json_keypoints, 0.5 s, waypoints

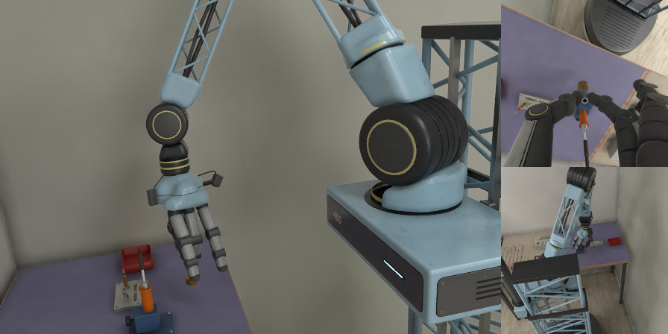R 444 -221 140, -2 7 -100, -31 95 8, 6, tips 0 -16 175, 30 94 177, 0 14 177, -30 96 176. Camera 487 708 591, -19 -94 -29, -97 22 -7
{"arm": {"points": [446.8, -229.8, 259.4, 448.1, -233.3, 138.7, 440.0, -208.3, 140.8], "thumb": [0.0, -15.6, 175.3], "index": [30.3, 94.5, 176.7], "middle": [0.0, 14.1, 177.3], "ring": [-30.3, 95.9, 175.6]}}

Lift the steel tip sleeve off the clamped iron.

{"arm": {"points": [436.4, -232.7, 186.4, 436.9, -233.8, 66.0, 430.7, -214.8, 67.5], "thumb": [0.0, -5.7, 171.1], "index": [30.3, 94.4, 176.7], "middle": [0.0, -2.6, 170.4], "ring": [-30.3, 95.5, 175.8]}}
